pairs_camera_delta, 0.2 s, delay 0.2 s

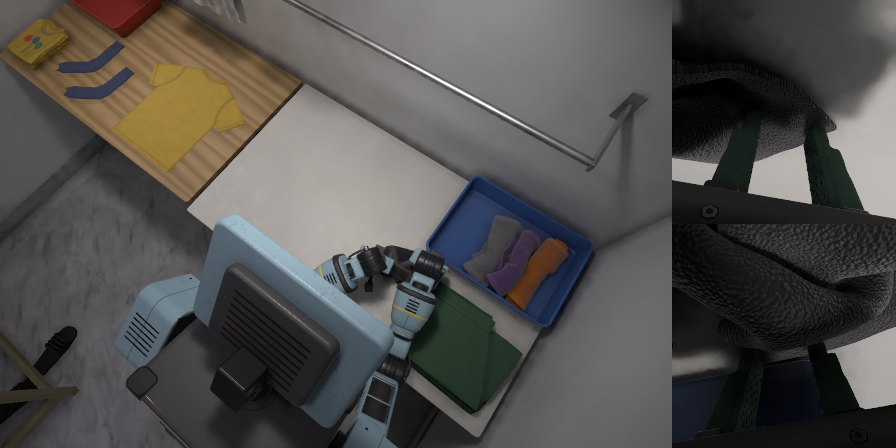R 306 129 1265, 23 6 97, -82 -53 23, 34. L 141 113 1280, 19 3 98, -89 -41 19, 33. Base. Camera 1267, -5 -35 -94

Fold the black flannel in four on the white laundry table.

R: position x=+0 y=+3 z=+8 | L: position x=+1 y=+3 z=+7 rotation rx=+0.0 ry=+0.1 rz=+0.0 | base forward=+0 left=+0 turn_left=+0.0
